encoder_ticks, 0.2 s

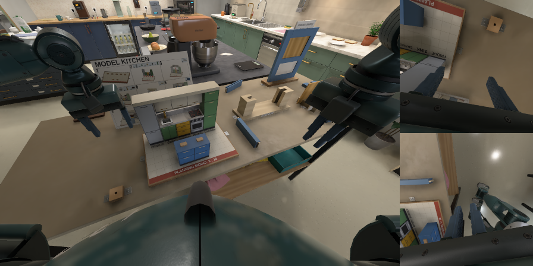R joints 125 71 -100 131 114 -100 122, 310 -265 233, 1 0 -100, -87 -50 -1, 16. L joints 108 62 -96 117 101 -95 79, 396 261 182, 1 1 -100, -41 91 0, 82. Torso joints 449. Base. Head 0 47. Camera 109 0 466, 68 0 -73, 0 -100 0
3469,2852,913,3536,3342,914,3431,16,3276,2753,952,3377,3197,972,2947,82,449,0,0,2048,2049,2582

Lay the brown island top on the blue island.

3469,2852,913,3536,3342,914,3430,16,3272,2832,946,3361,3175,955,3086,82,449,0,0,2048,2048,2582
